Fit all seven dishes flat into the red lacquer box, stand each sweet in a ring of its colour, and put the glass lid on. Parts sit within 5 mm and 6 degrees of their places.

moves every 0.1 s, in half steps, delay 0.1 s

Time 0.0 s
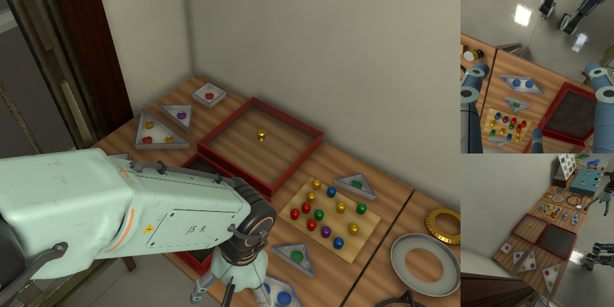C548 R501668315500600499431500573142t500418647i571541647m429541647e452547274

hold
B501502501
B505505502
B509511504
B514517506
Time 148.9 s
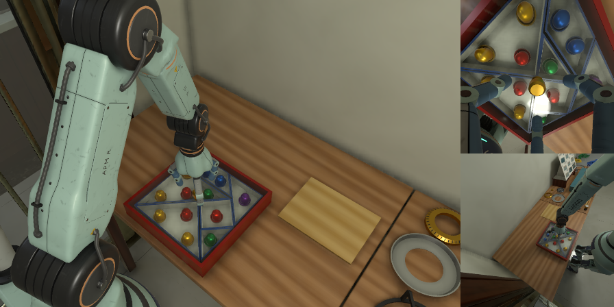C548 R474700398500600498595499470083t500451646i543525647m457525646e460561362

R500408500
R500424500
R500450500
R500474502
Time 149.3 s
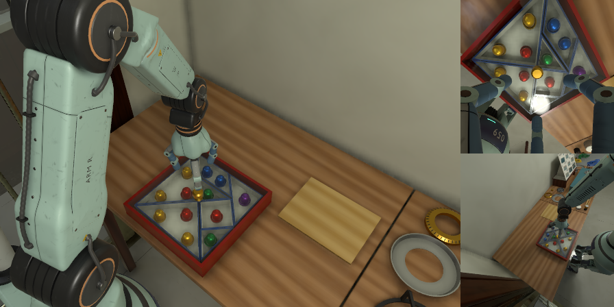C548 R475683398500600499595499470084t500450646i543525646m457525646e454553349

hold
hold
hold
hold
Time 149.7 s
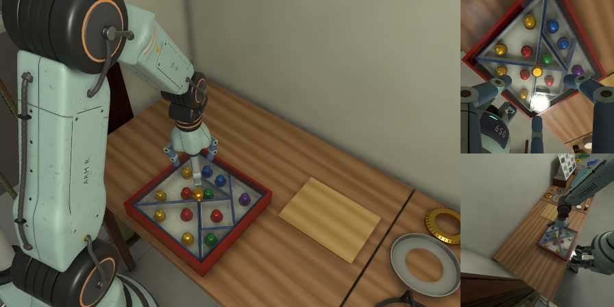C548 R475681398500600498595499470084t500450646i543525646m457525646e453552347

hold
hold
hold
hold
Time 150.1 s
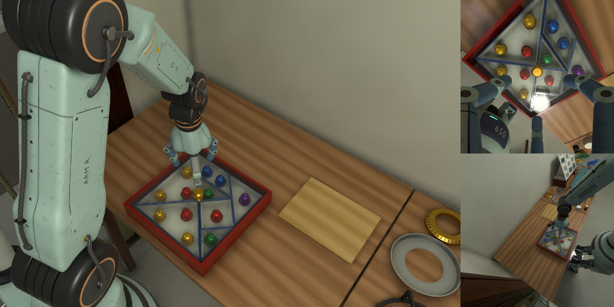C548 R475681398500600498595499470084t500450646i543525646m457525646e453552347

hold
hold
hold
hold
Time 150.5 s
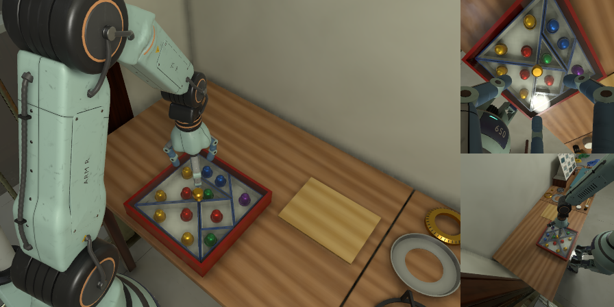C548 R475681398500600498595499470084t500450646i543525646m457525646e453552347

done
